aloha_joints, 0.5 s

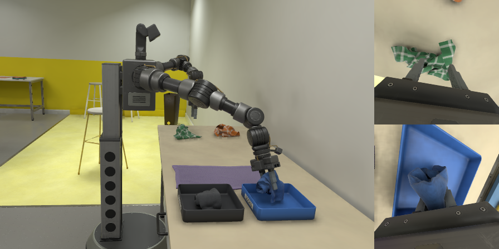R joints 86 53 -123 40 -48 5 -122, 572 -753 890, 21 -36 -91, 45 -79 42, 29. L joints 106 43 -118 125 -69 0 -6, 432 289 967, 0 0 -100, 9 -100 0, 60. Torso joints 782. Base. Camera 56 -1819 1385, 15 96 -22, 99 -14 5
[1.853, 0.743, -2.067, 2.175, -1.207, 0.003, -0.103, 0.54, 1.495, 0.927, -2.152, 0.697, -0.840, 0.083, -2.128, 0.26, 0.782, 0.000, 0.000, 0.000]

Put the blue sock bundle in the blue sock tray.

[1.853, 0.744, -2.067, 2.175, -1.207, 0.003, -0.103, 0.54, 1.308, 0.759, -2.249, 0.292, -0.719, 0.363, -2.117, 0.26, 0.782, 0.000, 0.000, 0.000]
